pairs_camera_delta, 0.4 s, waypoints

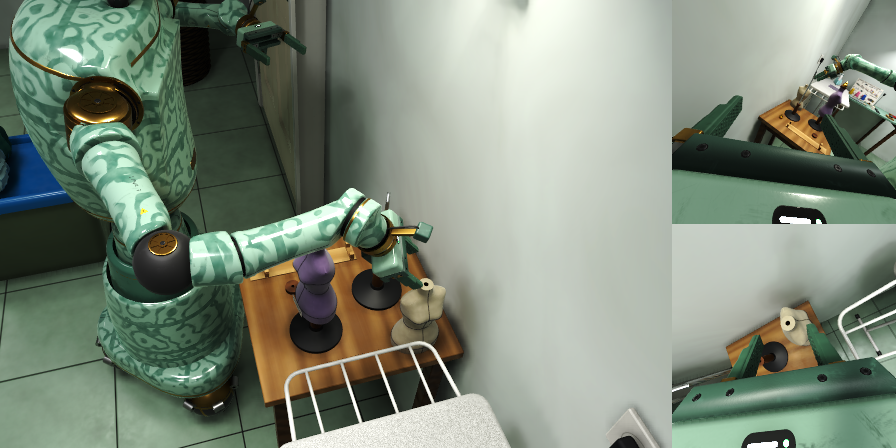R 141 77 1062, 54 42 73, 4 86 -52, 62. L -129 -423 1444, 69 59 -42, -69 39 -60, 110. Base. Camera 1093, 3 -68 -74

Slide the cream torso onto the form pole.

R: position x=+10 y=+21 z=+20 rotation rx=-10.1 ry=-7.1 rz=-16.2 | L: position x=+0 y=+0 z=+0 rotation rx=+0.0 ry=+0.0 rz=-0.1 | base forward=+0 left=+0 turn_left=+0.0
